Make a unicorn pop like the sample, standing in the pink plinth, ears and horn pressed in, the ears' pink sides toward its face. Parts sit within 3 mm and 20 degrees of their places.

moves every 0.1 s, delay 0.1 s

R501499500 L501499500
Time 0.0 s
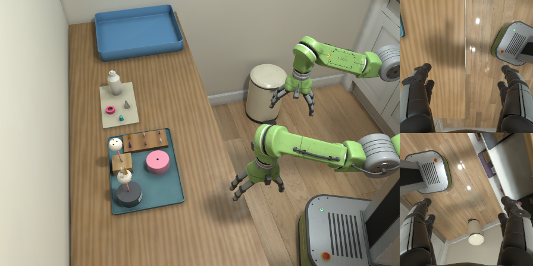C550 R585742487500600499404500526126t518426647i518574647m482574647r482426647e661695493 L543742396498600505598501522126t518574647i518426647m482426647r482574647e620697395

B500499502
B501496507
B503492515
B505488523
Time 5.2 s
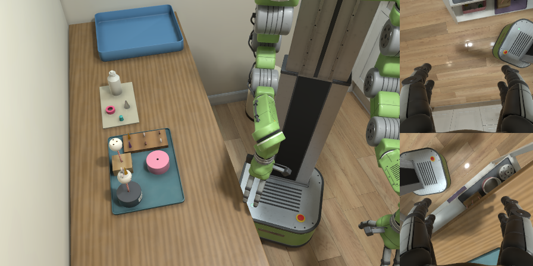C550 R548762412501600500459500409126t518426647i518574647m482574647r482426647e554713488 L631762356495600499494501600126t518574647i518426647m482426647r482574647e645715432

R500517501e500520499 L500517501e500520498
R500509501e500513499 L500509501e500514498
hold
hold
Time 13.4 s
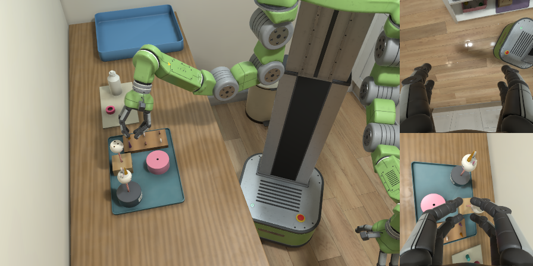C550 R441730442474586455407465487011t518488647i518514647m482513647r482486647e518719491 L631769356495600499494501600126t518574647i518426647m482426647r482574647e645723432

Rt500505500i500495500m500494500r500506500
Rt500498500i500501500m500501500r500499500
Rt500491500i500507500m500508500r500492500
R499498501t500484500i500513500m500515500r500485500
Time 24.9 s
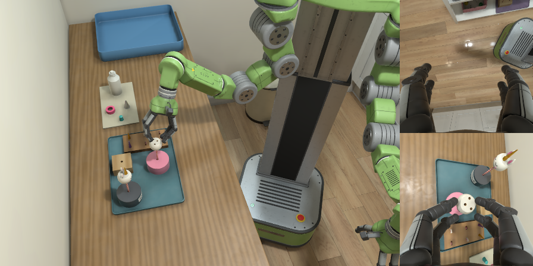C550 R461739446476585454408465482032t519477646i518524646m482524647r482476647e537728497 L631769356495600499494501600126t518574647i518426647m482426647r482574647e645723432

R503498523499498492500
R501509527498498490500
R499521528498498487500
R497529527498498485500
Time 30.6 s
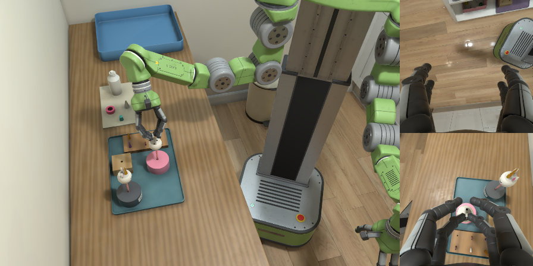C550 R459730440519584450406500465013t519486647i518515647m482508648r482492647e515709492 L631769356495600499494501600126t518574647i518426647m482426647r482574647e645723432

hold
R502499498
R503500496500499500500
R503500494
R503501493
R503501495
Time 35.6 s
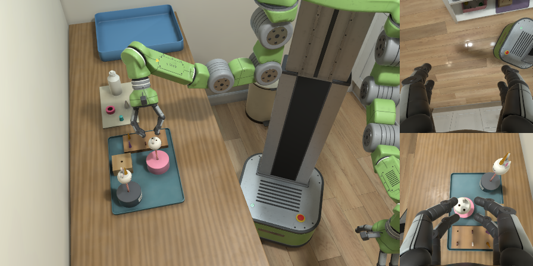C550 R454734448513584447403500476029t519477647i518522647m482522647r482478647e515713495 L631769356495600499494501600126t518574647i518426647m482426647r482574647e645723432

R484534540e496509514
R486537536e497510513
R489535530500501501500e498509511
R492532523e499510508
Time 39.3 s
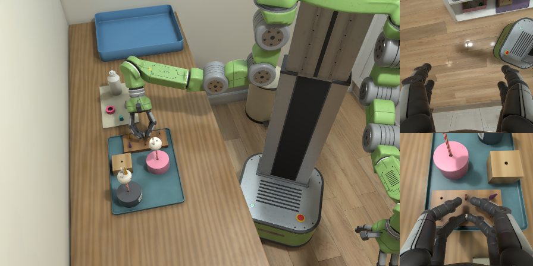C550 R444767472512584447403500477014t519485646i518515646m482508646r482492646e512723505 L631769356495600499494501600126t518574647i518426647m482426647r482574647e645723432

R501493500
R501486500
R502479500
R503473498
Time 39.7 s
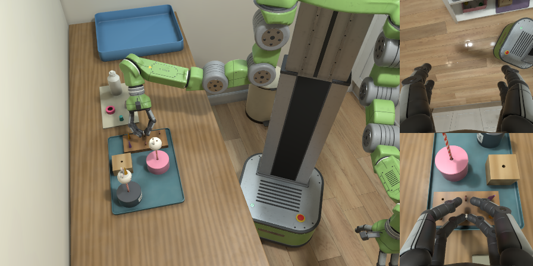C550 R444763472512584447403500477014t519485646i518515646m482508646r482492646e512723505 L631769356495600499494501600126t518574647i518426647m482426647r482574647e645723432

R506465491
R510459483500499500500
R515457475
R518458470500498499500
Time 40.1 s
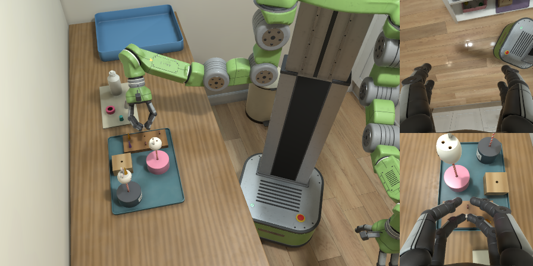C550 R446749467512584447403499477014t519485646i518515646m482508646r482492646e513718503 L631769356495600498494501600126t518574647i518426647m482426647r482574647e645723432

R519462468
R517467469
R515475472499499500500
R512483476
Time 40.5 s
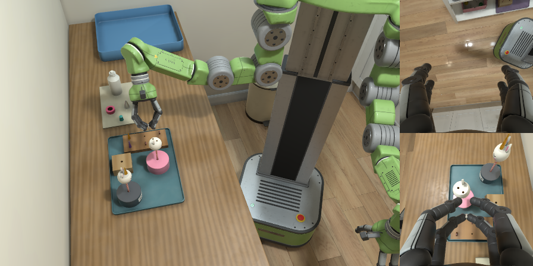C550 R454734453513584448403500475014t519485646i518515646m482507646r482492646e515712498 L631769356495600499494501600126t518574647i518426647m482426647r482574647e645723432

R508490482
R505495488
hold
R502499499
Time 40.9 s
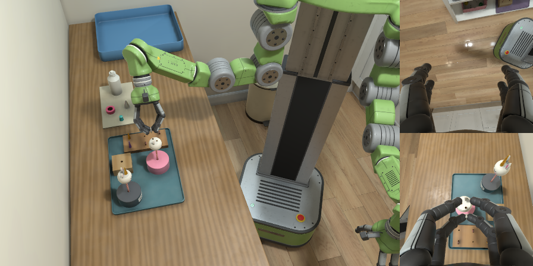C550 R457731446514584447403500475014t519485646i518515646m482507646r482492646e516712495 L631769356495600499494501600126t518574647i518426647m482426647r482574647e645723432

hold
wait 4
R502499498
R503499494
R503500491
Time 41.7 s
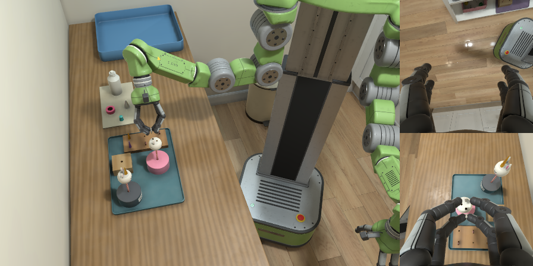C550 R457730446514584447403500475014t519485646i518515646m482507646r482492646e516712495 L631769356495600499494501600126t518574647i518426647m482426647r482574647e645723432

R504501491
R504502493
R502502497
R501502500e501499499
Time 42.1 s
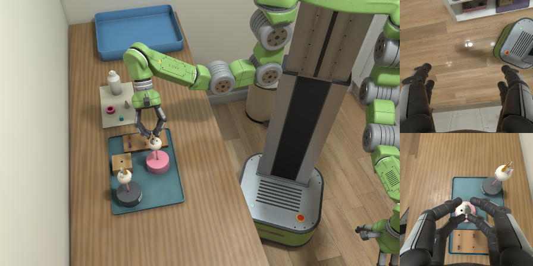C550 R458731442514584447403500474014t519485646i518515646m482507646r482492646e516714493 L631769356495600499494501600126t518574647i518426647m482426647r482574647e645723432

R501502501
R502503501
hold
R501500500
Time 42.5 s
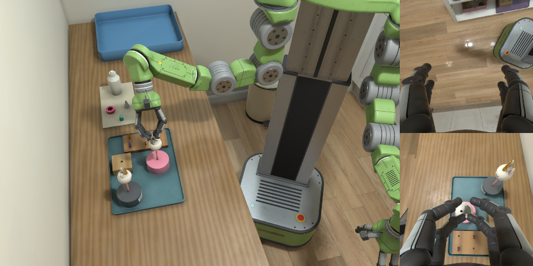C550 R458733442514584447403500475014t519485646i518515646m482507646r482492646e516714493 L631769356495600498494501600126t518574647i518426647m482426647r482574647e645723432

hold
R501500501
hold
hold
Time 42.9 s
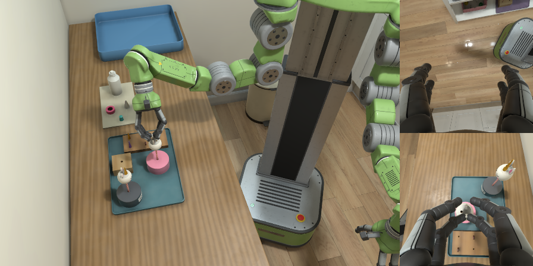C550 R458733441514584447403500475014t519485646i518515646m482507646r482492646e516714493 L631769356495600499494501600126t518574647i518426647m482426647r482574647e645723432

hold
R501501501
R501503501
R501504501
R501504501
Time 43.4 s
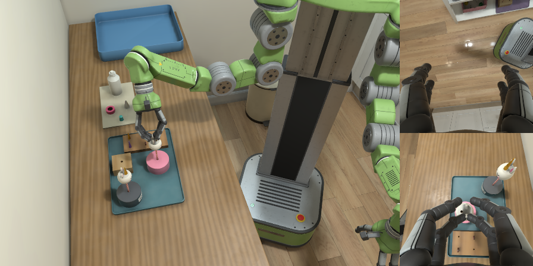C550 R458734442514584447403500475014t519485646i518515646m482507646r482492646e516715493 L631769356495600499494501600126t518574647i518426647m482426647r482574647e645723432

R501505501
R501506500m500496498r500504498
R501507500m500493497r500507496
Rm500490496r500510495
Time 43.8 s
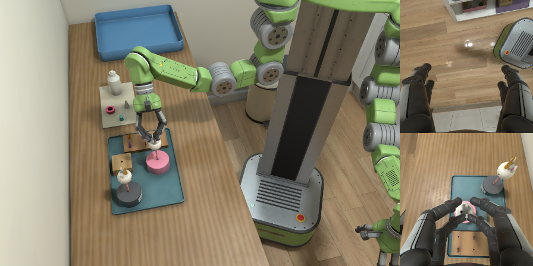C550 R458735442513584447403499474014t519485646i518515646m482508645r482492646e516716493 L631769356495600498494501600126t518574647i518426647m482426647r482574647e645723432

Rm500486494r500513493
Rm500485494r500516492
R501499501r500516493
R501495500
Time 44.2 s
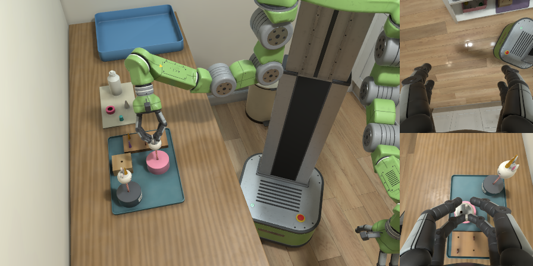C550 R458736442513584447403499474014t519485646i518515646m482508645r482492645e517716493 L631769356495600499494501600126t518574647i518426647m482426647r482574647e645723432

R502494499
R502494499500501500500
R502496500
hold
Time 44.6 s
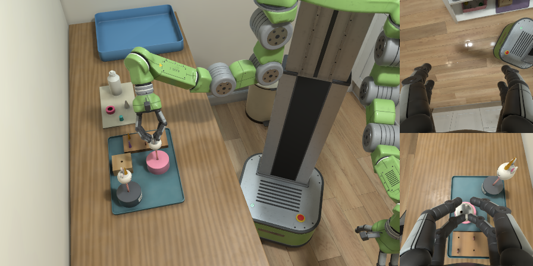C550 R458734441514584447403500475014t519485646i518515646m482508646r482492645e516716493 L631769356495600499494501600126t518574647i518426647m482426647r482574647e645723432

hold
hold
R501501501
R501503501
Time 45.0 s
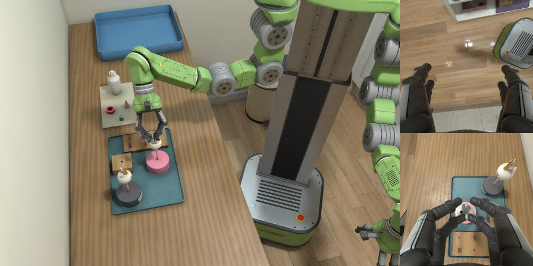C550 R458734441513584447403500475014t519485646i518515646m482508646r482492645e517715493 L631769356495600499494501600126t518574647i518426647m482426647r482574647e645723432

hold
hold
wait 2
R501500501m500497499r500503499
Rm500499500r500501500
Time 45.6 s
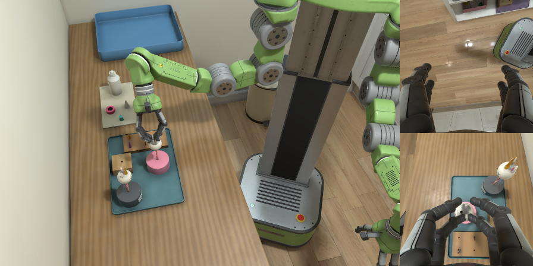C550 R458735441513584447403500475014t519485646i518515646m482508646r482492645e517716493 L631769356495600499494501600126t518574647i518426647m482426647r482574647e645723432

Rt500499500i500501500m500501500r500499500
R501498501t500498500i500502500
R501493501t500497500i500503500m500501499r500499499
R501488502t500497500i500503500m500502499r500498499
R498485505t500494500i500506500m500508500r500492500
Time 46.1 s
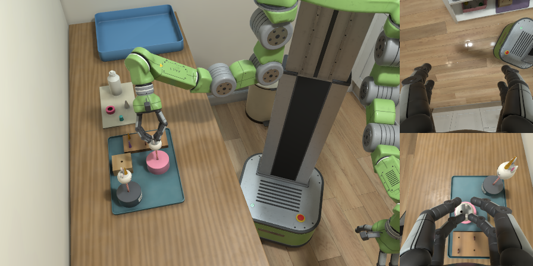C550 R458734441513584447403500475017t519483646i518516646m482510646r482490646e517716493 L631769356495600499494501600126t518574647i518426647m482426647r482574647e645723432

R494487509m500511501r500489501
R486494517t500497500
R478502523501500500500
R470512529502501500500r500497500
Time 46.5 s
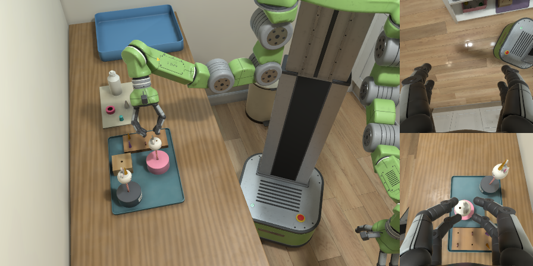C550 R455730445513584447403500475028t519478646i518521646m482519646r482481646e514711494 L631769356495600499494501600126t518574647i518426647m482426647r482574647e645723432

R466520533
R467528533502501501500m500501500r500499500
R470533530502501502500
R474536526502502502500e486508508
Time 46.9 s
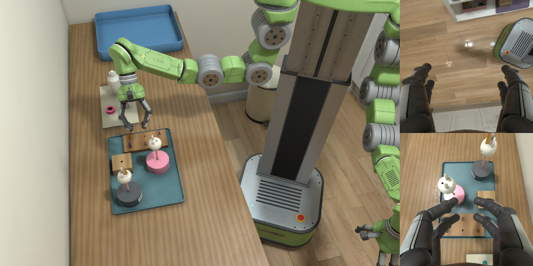C550 R441738457513585449403501476028t519478646i518522647m482521647r482478646e505710498 L631769356495600499494501600126t518574647i518426647m482426647r482574647e645723432

R479536522502502501500
R485532516
R490527511
R494520507
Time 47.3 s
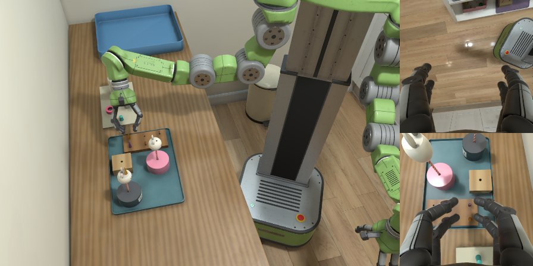C550 R431753466513586451403501477028t519478646i518522646m482522647r482478646e499713501 L631769356495600498494501600126t518574647i518426647m482426647r482574647e645723432

R497513504
R500506502
hold
R502499501501500501500
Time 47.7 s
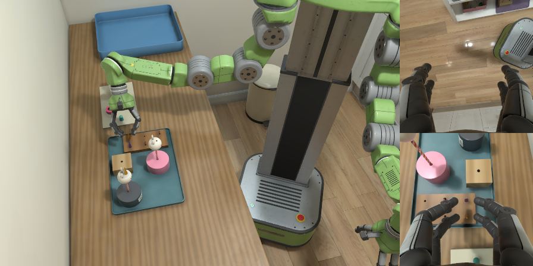C550 R429759468512586451403501478028t519478646i518522646m482522647r482478646e498715502 L631769356495600498494501600126t518574647i518426647m482426647r482574647e645723432

hold
hold
hold
hold
R500502501t500505500i500495500m500495500r500504500
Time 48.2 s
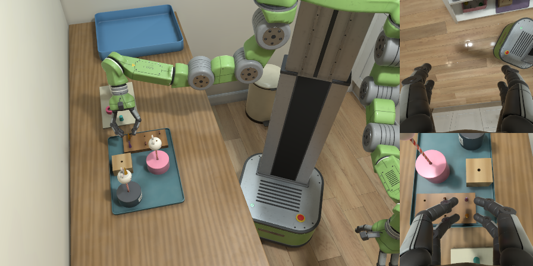C550 R429759468511587452403500478028t519478646i518522646m482522647r482478646e499715502 L631769356495600499494501600126t518574647i518426647m482426647r482574647e645723432

R500506501
R501509501m500495500r500504500
R501511501t500503499i500495498m500494498r500505498
R501509501t500513495i500481493m500481492r500518493
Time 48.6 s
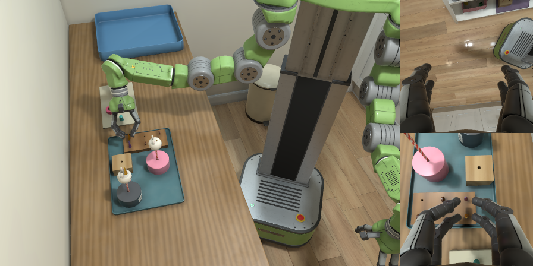C550 R429762468511587451403500478019t519483646i518518646m482517647r482482646e499716502 L631769356495600499494501600126t518574647i518426647m482426647r482574647e645723432

R501505501t500502499i500497499m500496499r500503499
Rt500509497i500487495m500487495r500512496
R502500501t500494503i500509504m500510504r500492504
Rm500511504r500492504
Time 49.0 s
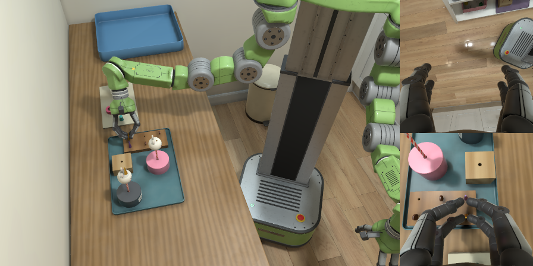C550 R429765468511587451403500478000t519491644i518506643m482507643r482491643e499717502 L631769356495600499494501600126t518574647i518426647m482426647r482574647e645723432

Rm500513505r500490505
Rm500504501r500496501
Rt500500501i500500501m500487497r500512497
Rt500501500i500499500
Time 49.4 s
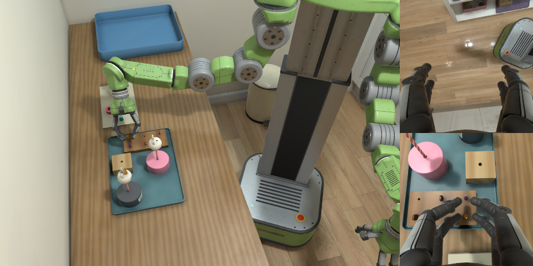C550 R429765468511587451403500478015t519485646i518515647m482518647r482482648e499717502 L631769356495600499494501600126t518574647i518426647m482426647r482574647e645723432

Ri500499500
Rm500494499r500506499
Rm500491497r500510497
Rm500487495r500514495
Rm500484493r500517492
Rm500482491r500518491
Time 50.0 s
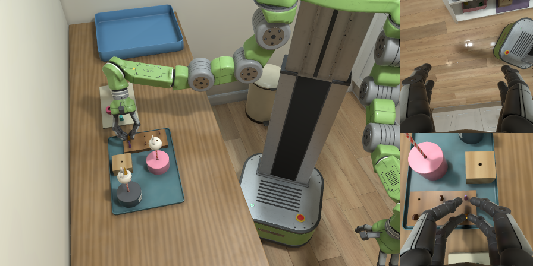C550 R429765468511587451403500478013t519486646i518515647m482508646r482492646e499717502 L631769356495600499494501600126t518574647i518426647m482426647r482574647e645723432

hold
Rr500518490
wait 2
R501493500
R501487500
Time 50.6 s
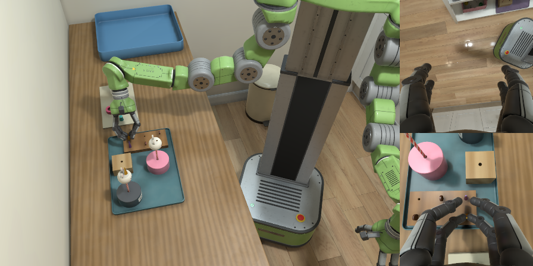C550 R429765468511587452403500478013t519486646i518515647m482508646r482493646e499717502 L631769356495600499494501600126t518574647i518426647m482426647r482574647e645723432

R502479500
R505473499
R512467495
R520463489
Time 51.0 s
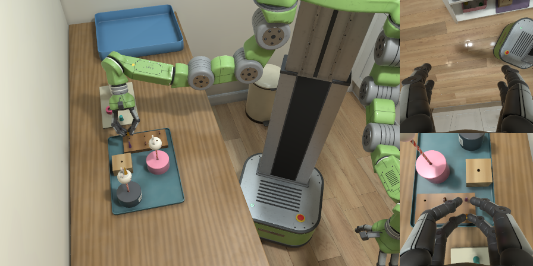C550 R430757468511587451403500478013t519486646i518515647m482508646r482493646e499715502 L631769356495600499494501600126t518574647i518426647m482426647r482574647e645723432

R529462483
R534463478
R538467476
R539470474499498499500
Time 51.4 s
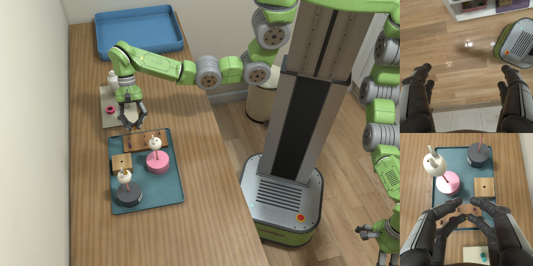C550 R440742462510587452402499478013t519486646i518515647m482508646r482493646e506713499 L631769356495600499494501600126t518574647i518426647m482426647r482574647e645723432

R537475474
R533478474
R528483476e518488492 Le500501499
R521488480
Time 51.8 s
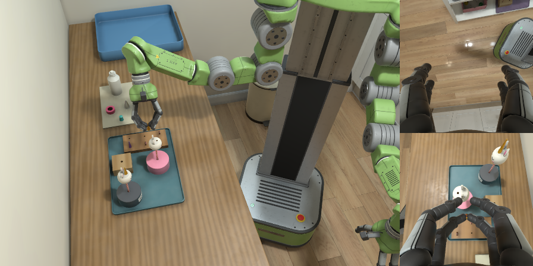C550 R455731451511587451403499477013t519486646i518515647m482508646r482493646e516711496 L631769356495600499494501600126t518574647i518426647m482426647r482574647e645723432

R514493484
R508497489
R503499494
hold
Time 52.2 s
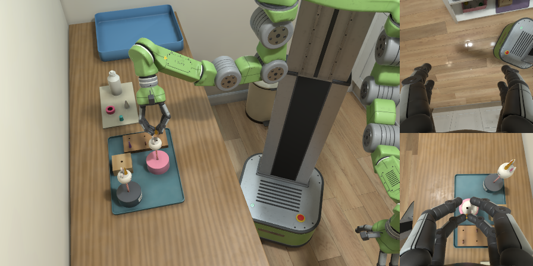C550 R461728444511587451403500477013t519486646i518515647m482508646r482493646e520709494 L631769356495600499494501600126t518574647i518426647m482426647r482574647e645723432

R501499501
hold
hold
hold
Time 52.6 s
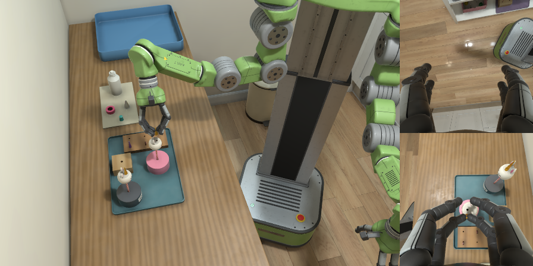C550 R462728443512586451403500477013t519486646i518515647m482508646r482493646e520709494 L631769356495600498494501600126t518574647i518426647m482426647r482574647e645723432

hold
R501499498
R502499495
R502500493500500501500
R502501493
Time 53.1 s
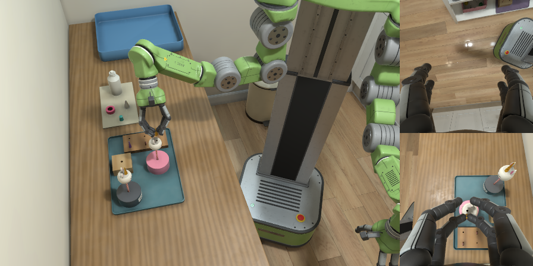C550 R462728442512586451403500476013t519486646i518515647m482508646r482493646e520709493 L631769356495600499494501600126t518574647i518426647m482426647r482574647e645723432

R502502495
R501502498
R501502500
R501502501
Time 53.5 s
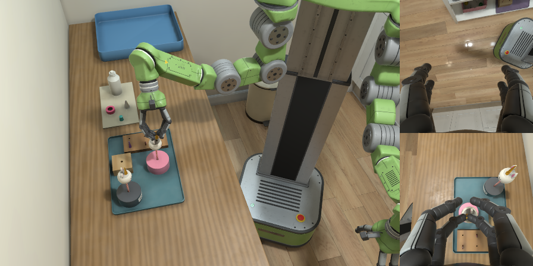C550 R462729440511587451403499476013t519486646i518515647m482508646r482493646e520711492 L631769356495600499494501600126t518574647i518426647m482426647r482574647e645723432

R501503501
R501502501
R501501501
hold
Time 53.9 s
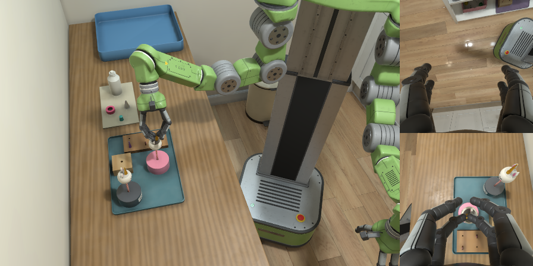C550 R462731440511587451403499476013t519486646i518515647m482508646r482493646e520712492 L631769356495600499494501600126t518574647i518426647m482426647r482574647e645723432

hold
hold
R501501501
R501503501
R501504501
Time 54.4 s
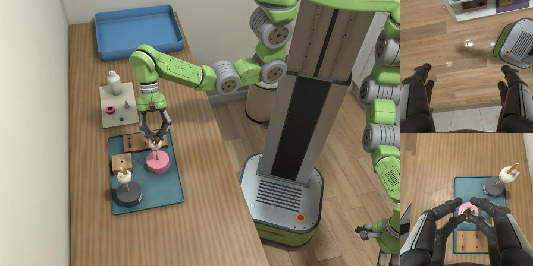C550 R462731440511587451403499477013t519486646i518515647m482508646r482493646e520712492 L631769356495600499494501600126t518574647i518426647m482426647r482574647e645723432

R501504501
R501505501
R501506501
R501506501
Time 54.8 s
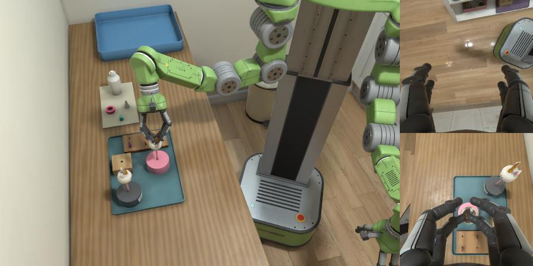C550 R462732440511587451403499476013t519486646i518515647m482508646r482493645e520714492 L631769356495600498494501600126t518574647i518426647m482426647r482574647e645723432

R501506500
Rm500496498r500504499
R500505501m500493497r500507498
R500502501m500490496r500510497
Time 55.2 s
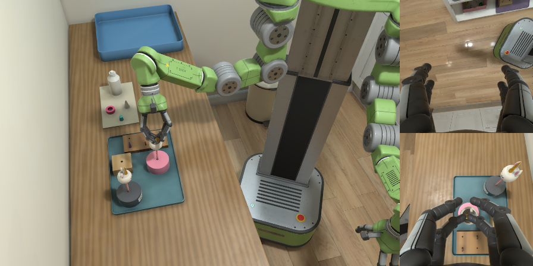C550 R462733440511587451403499477013t519486646i518515647m482508645r482492645e520714492 L631769356495600498494501600126t518574647i518426647m482426647r482574647e645723432

R500497501m500486494r500514495
R500494501m500483493r500517493
R501493501m500483492r500518491
hold
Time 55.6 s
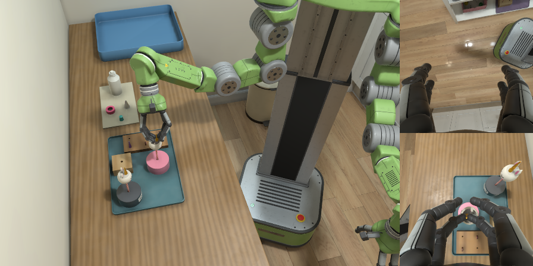C550 R462733440511587451403499476013t519486646i518515647m482508646r482492646e520713492 L631769356495600499494501600126t518574647i518426647m482426647r482574647e645723432

hold
hold
hold
R501501501
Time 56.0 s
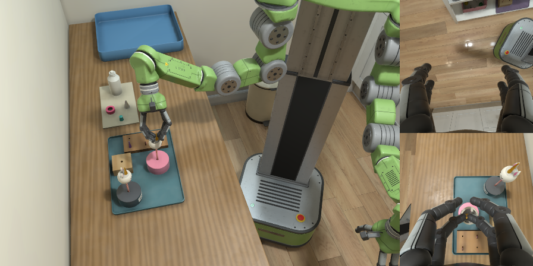C550 R462732440511587451403499477013t519486646i518515647m482508646r482492646e520713492 L631769356495600499494501600126t518574647i518426647m482426647r482574647e645723432

R501503501
hold
R501500501
hold
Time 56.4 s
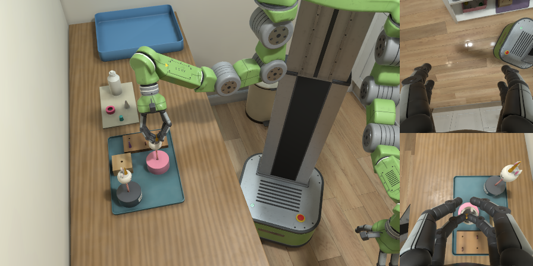C550 R462733440511587451403499477013t519486646i518515647m482508646r482492646e520714492 L631769356495600499494501600126t518574647i518426647m482426647r482574647e645723432

hold
R501500501m500498499r500502499
Rm500499500r500501500
Rt500499500i500501500m500501500r500499500
R501498501t500498500i500502500m500501500r500499500
R501493502t500497500i500503500m500502499r500498499
R500488503t500496500i500504500m500502499r500498499
